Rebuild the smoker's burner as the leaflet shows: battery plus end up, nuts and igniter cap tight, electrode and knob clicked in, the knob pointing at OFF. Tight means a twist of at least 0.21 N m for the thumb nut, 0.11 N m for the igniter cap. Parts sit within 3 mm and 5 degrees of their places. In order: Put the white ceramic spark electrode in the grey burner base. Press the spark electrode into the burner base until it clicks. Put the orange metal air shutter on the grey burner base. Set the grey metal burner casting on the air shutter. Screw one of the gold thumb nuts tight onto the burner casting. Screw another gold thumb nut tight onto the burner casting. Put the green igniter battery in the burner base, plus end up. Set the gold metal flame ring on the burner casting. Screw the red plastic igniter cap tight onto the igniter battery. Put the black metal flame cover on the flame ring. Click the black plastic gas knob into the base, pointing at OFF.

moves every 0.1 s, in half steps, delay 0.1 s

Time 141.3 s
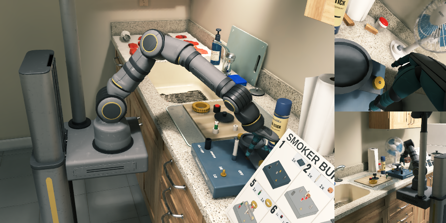C528 R577644455500600500599500483060t513490603i513589604m505536563e492576504

R484454547500494500500t500515501i500485501
R472444575499490503500t500512500i500487500
R464448599501486502500t500513500i500488500
R458464613501484502500t500513500i500487500
R454486621500484500500t500505500i500488500
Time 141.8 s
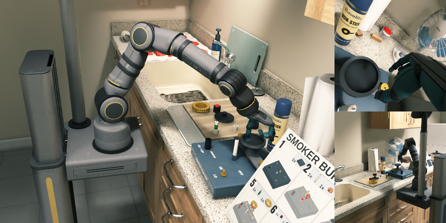C528 R573635467500600500599500488031t513510605i513571605m505537563e482570507

R453502623500484500500t500502500i500495500
R453514623501484502500t500502500i500496500
R455522623501484502500t500503500
R457532622501484502500i500497500
R456538620500486500500t501513497i501487497m500500498
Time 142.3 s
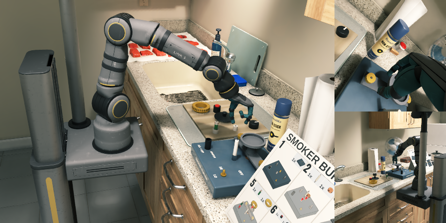C528 R563635493500600500600500500018t513517605i513560605m505537563e463564503

R457546616500486500500t500504499i500497499m500500499
R458552613500486500500t500499500i500503500m500500501
R464552599503486501500m500500501
R470544580503490501500
R479530551
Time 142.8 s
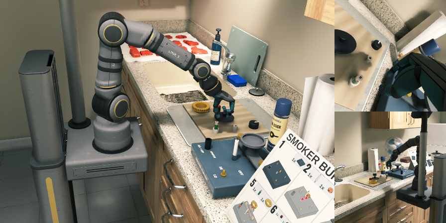C528 R554645519500600499599500511013t513521604i513558605m505537562e459563501

R490514527500496500500
hold
hold
hold
hold
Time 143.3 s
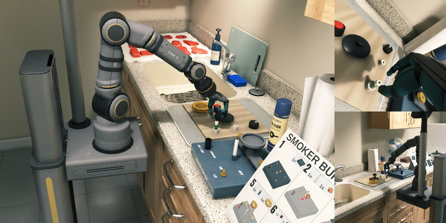C528 R551649526500600500599500514016t513520604i513559605m505537562e460563502

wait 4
R502512499
R504526499
R504534499
R502532499
R500524500
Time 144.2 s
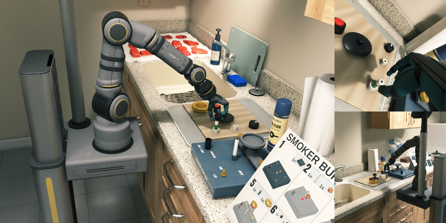C528 R551653526500600500599500514016t513520604i513559605m505537562e461564504

R499516498
R501510497
hold
hold
Rt500502500i500499500
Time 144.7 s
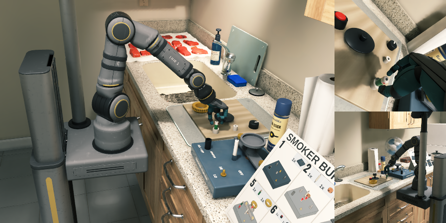C528 R551656525500600500599500514016t513520604i513559605m505537562e463564506

Rt500505500i500497500
hold
Rt500504500i500497500
Rt500503500i500497500
Rt500503500
Rt500503500i500497500
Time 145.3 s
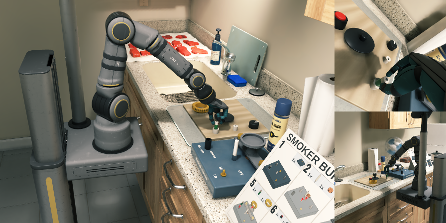C528 R551656525500600500599500514008t513525604i513556605m505537562e463564506

Rt500503500i500497500
Rt500504500i500497500
Ri500497500
Rt499500500i499500500
Rt500504499i500496499m500500499
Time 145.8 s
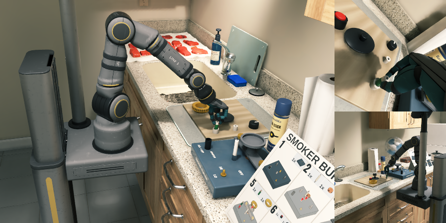C528 R551656525500600500599500514003t513529605i513553605m505537562e463564506

Rt501508497i501492497m500500497
hold
R500498500t501509497i502491497m500500497
R500494500i501492498m500500497
R502488499
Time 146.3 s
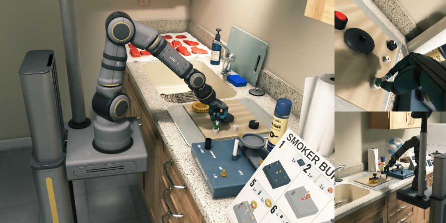C528 R551656526500600500599500514002t513530604i513551605m505537559e463564506

R502476499m500500497
R502466499
R500462500t500506499i501495499m500500497
R500464500t500503499i501497499
R502476499m500501500
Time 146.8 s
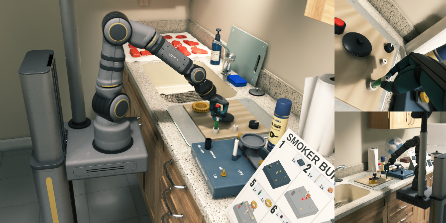C528 R551651526500600500599500514002t513530604i513551605m505537555e461563503

Rm500500501
Ri500497499m500500502
hold
hold
R496484480
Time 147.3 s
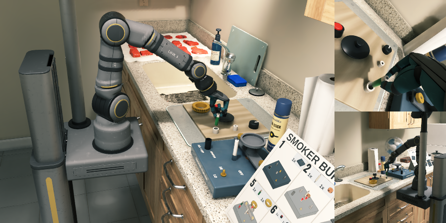C528 R551648526500600500599500514003t513529604i513552605m505537556e459563502

R489468460
R479448431501500497500
R471438415e434512417
R467446397501500497500
R464464386499500498500t500504499i501495499
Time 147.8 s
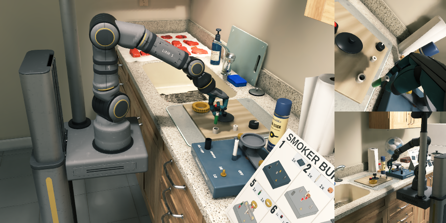C528 R548640516502600500599498514003t513529604i513552605m505537556e451564492

R462488380499500496500t500505499i501494499
R462504382499500496500t500506498i501493498m500500499
R469510401t501507498i501493498m500500498
R477510425t501508497i501492497
R488506458t501509497m500500498
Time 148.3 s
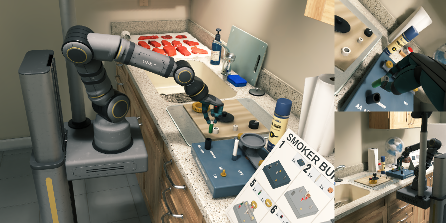C528 R540637491505600500599495514002t513529604i513551605m505537555e437571478

Rt501507498i501494498m500501498
R501502496t500504499i500497499m500501499
Rt500503499m500500501
Rm500499503
hold
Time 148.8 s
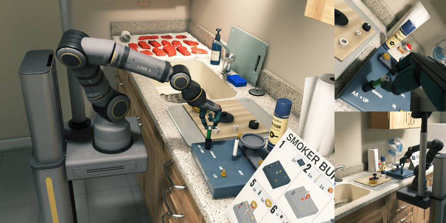C528 R538638486504600500599496514003t513529604i513552605m505538553e435572476

R503502501
R503504501
R503508501
R502508499
R502508499
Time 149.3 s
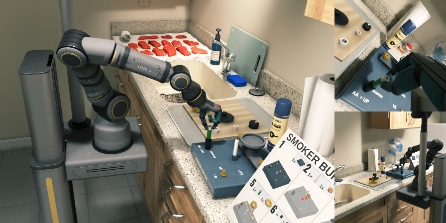C528 R538639486504600500599496514003t513529604i513552605m505537556e435572476

R502506499
hold
hold
hold
R502512499501500497500
R502524499
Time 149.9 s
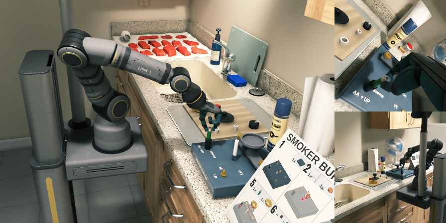C528 R538640486504600500599496514003t513529604i513552605m505537556e436572476

R502534499
R502534499
R501532502501500497500
R502524499
R502516499
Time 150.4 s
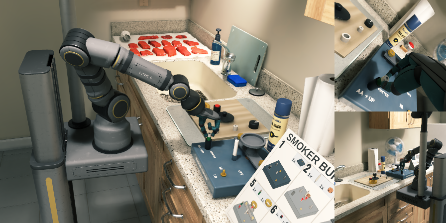C528 R538646486506600501599494514003t513529604i513552605m505537556e438571476

hold
hold
hold
Rt500503500i501497500m500500501
Rt500501500i500499500
Rt500499500i500501500m500500499
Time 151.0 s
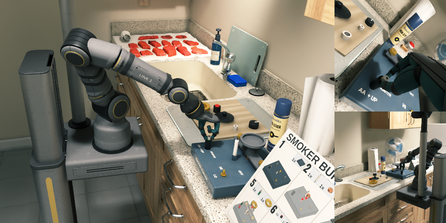C528 R538648486507600501599493514003t513529604i513552605m505537556e439571476

Rm500500499
Rt500498500i500502500
Rt500497500i500503500
Rt500496500i500504500
Rt500495500m500499502
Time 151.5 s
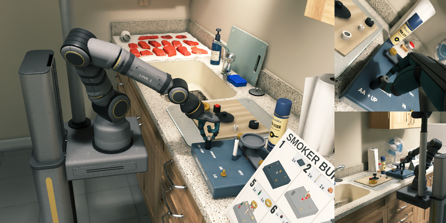C528 R538648486507600501599493514007t513526604i513555605m506537556e439571476

Rt500496500i500502500m500500504
Rt500497500m500500505
R500498500m500501504
R500486500i499501500m500500502
R503472501m500500502
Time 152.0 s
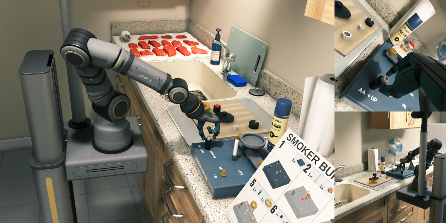C528 R538648486507600501599493514013t512521604i513557605m506536561e438571476

R502462499
R502464499e485508494
R502476499e489506493
R502488499e496504495
Re499500498
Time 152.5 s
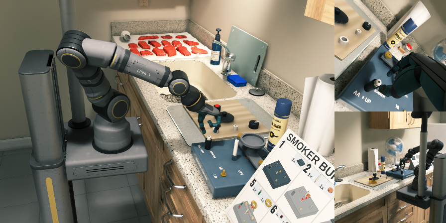C528 R538641486507600501599493514013t512521604i512558605m506536562e436572475

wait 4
R503500501
R503502501
hold
hold
hold
Rt500499500
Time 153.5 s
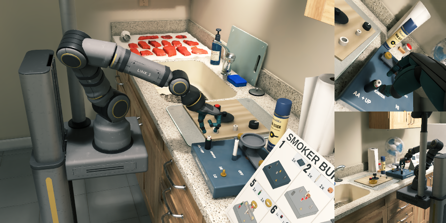C528 R538641486507600501599493514013t512521604i512558605m506536562e436572475

Rt500496501i501505501m499500504
Rt500487502i501514502m499504518
Rt500477501i503522501m498523536
Rt500474499i505523499m498543538
Rt501480497i505518497m500545524
Ri505509497m502534507
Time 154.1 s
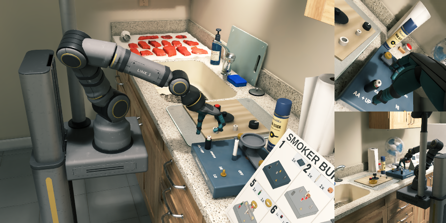C528 R538641486507600501599493514064t512497605i516583606m503564603e436572475

Rm502517500
hold
R501500504t500499500
R501504523498498501500
R501508548499496503500
